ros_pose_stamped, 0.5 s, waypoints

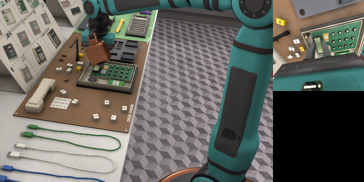R 601 -133 32, 0 0 -100, -94 -33 0, 23. Camera 49 745 635, 33 -75 -57, -89 -45 8
pose: {position: {x: 0.6007, y: -0.1334, z: 0.0324}, orientation: {x: 0.816, y: -0.578, z: 0.000, w: 0.001}}
gripper: {position: 0.0228}

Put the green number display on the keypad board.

pose: {position: {x: 0.6006, y: -0.1329, z: 0.0232}, orientation: {x: 0.819, y: -0.574, z: -0.001, w: 0.001}}
gripper: {position: 0.0000}
